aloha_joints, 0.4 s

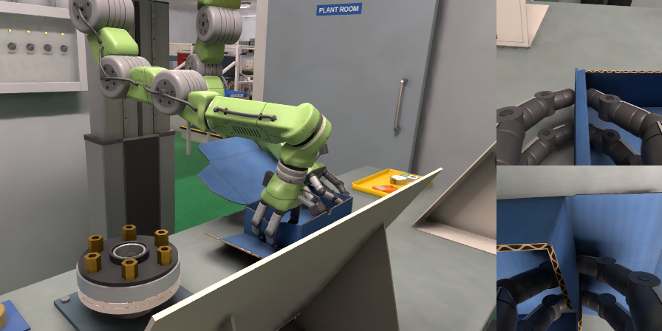R joints -9 26 45 18 135 131 -128, 554 -110 900, -26 0 -97, 0 -100 0, 0, tips 18 -10 144, 18 3 142, -18 6 143, -18 -7 143. L joints -14 -34 56 72 151 46 -80, 587 124 921, 84 -1 -55, 0 -100 1, 5, tips 19 11 145, 18 -11 144, -18 -10 144, -18 11 144. Torso joints 769. Base. Camera 999 -721 1269, -62 74 -27, 76 65 5
[-0.240, -0.595, 0.973, 1.260, 2.630, 0.796, -1.399, 0.04, 0.019, 0.011, 0.145, 0.018, -0.011, 0.144, -0.018, -0.010, 0.144, -0.018, 0.011, 0.144, -0.156, 0.450, 0.787, 0.316, 2.361, 2.280, -2.235, 0.00, 0.018, -0.010, 0.144, 0.018, 0.003, 0.142, -0.018, 0.006, 0.143, -0.018, -0.007, 0.143, 0.769, 0.000, 0.000, 0.000]

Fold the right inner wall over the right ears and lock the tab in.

[-0.272, -0.578, 0.896, 1.249, 2.481, 0.707, -1.301, 0.00, 0.019, 0.007, 0.143, 0.018, -0.006, 0.142, -0.018, -0.005, 0.142, -0.018, 0.005, 0.142, -0.155, 0.454, 0.764, 0.309, 2.365, 2.271, -2.230, 0.00, 0.018, 0.010, 0.134, 0.018, -0.021, 0.126, -0.018, -0.021, 0.126, -0.018, 0.022, 0.125, 0.767, 0.000, 0.000, 0.000]
